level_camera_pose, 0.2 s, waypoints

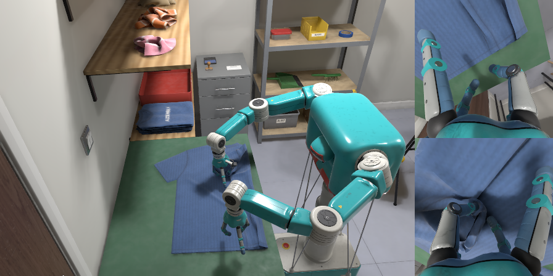R 36 1086 1122, 16 99 1, -99 16 -5, 24, tips 0 -20 123, 94 0 110, 0 17 122, -94 0 110. L 62 998 717, 1 100 1, 97 -1 23, 29, tips 0 21 123, 92 0 112, 0 -21 123, -95 0 109. Base. Camera 1112, -3 61 79, 100 4 0
R509772531516599501401516495024t500500500i500500500m500500500r500500500 L516749429501600501597499523029t500500500i500500500m500500500r500500500 B500500500

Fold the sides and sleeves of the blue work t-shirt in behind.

R509771531516599501401516495030t500499500i503500498m500504501r498500498 Lt500501500i503500497r499500499
